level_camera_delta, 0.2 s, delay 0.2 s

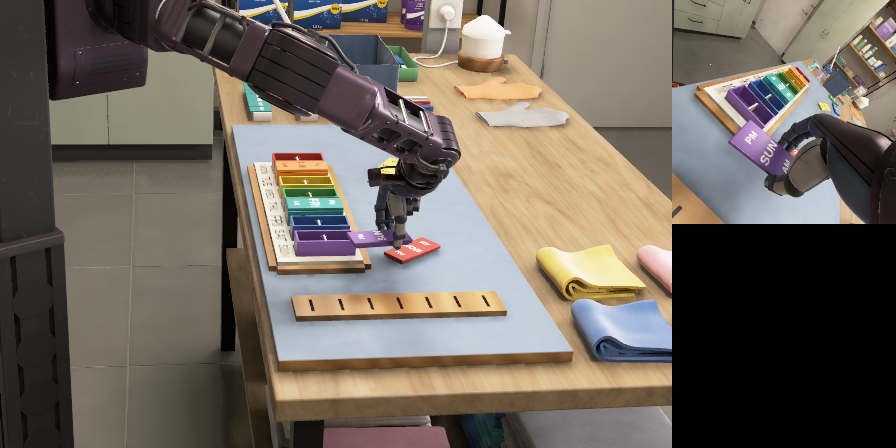R 118 681 1497, 0 100 0, -27 0 96, 35, tips 12 15 105, 20 63 105, 6 63 105, -8 34 48, -18 34 44. Base. Camera 773, 2 41 91, 100 -5 0

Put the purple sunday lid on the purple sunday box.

R499499502500500500485t501516497i499492498m500492498r500500501l500500500 B525557481
